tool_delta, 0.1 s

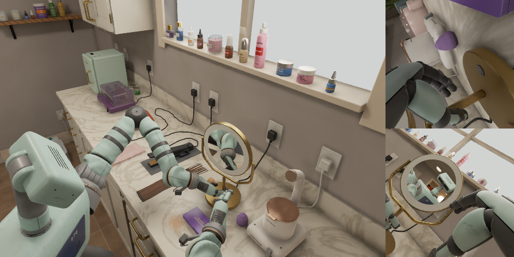R 95 629 553, 33 64 69, 27 -77 58, 81, tips 13 -10 103, 18 89 104, 4 90 105. L 104 741 752, 65 46 60, -68 0 73, 31, tips 13 -16 104, 18 -60 106, 4 -60 104. Camera 809, 0 52 85, 100 1 0

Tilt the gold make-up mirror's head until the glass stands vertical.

R476488460500501500500t500500500m499500500 L514499479501517501535t500518500i499482500m499479500
